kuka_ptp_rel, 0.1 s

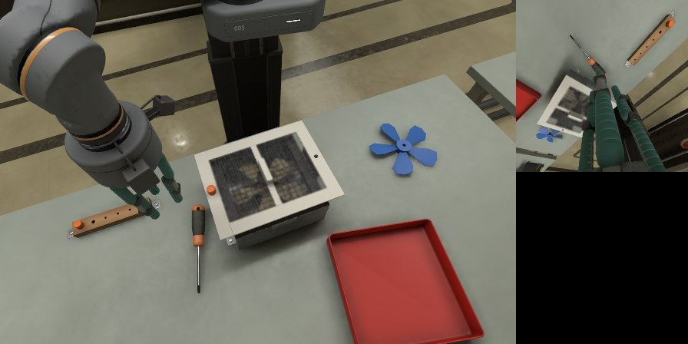R joints 82 -74 53 54 -25 87 -35, 559 -220 218, 0 1 -100, 2 -100 -1, 40. Torso joints 875. Base. Camera 807 -63 687, -50 4 -86, 15 99 -4

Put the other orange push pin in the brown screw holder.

PTP_REL {A1 -4.96, A2 4.40, A3 -2.29, A4 3.12, A5 0.50, A6 -1.00, A7 -0.47}
